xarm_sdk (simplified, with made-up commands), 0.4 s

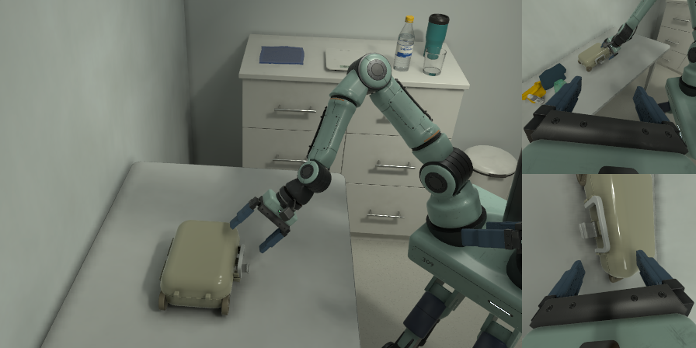R 393 -410 840, 64 -32 -70, 50 -51 70, 94. L 276 91 1116, 17 -88 -45, -94 0 -35, 94. Camera 1050 376 1730, -54 -62 -57, -76 65 2
right.set_servo_cartesian([393.3, -409.6, 839.9, 135.0, -9.5, 53.9])
right.set_gripper_position(848)
left.set_servo_cartesian([276.4, 91.5, 1116.4, -142.6, -55.2, -122.1])
left.set_gripper_position(850)

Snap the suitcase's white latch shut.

right.set_servo_cartesian([423.4, -368.8, 833.3, 135.9, -1.7, 46.1])
left.set_servo_cartesian([276.4, 91.0, 1116.8, -142.6, -55.2, -122.1])
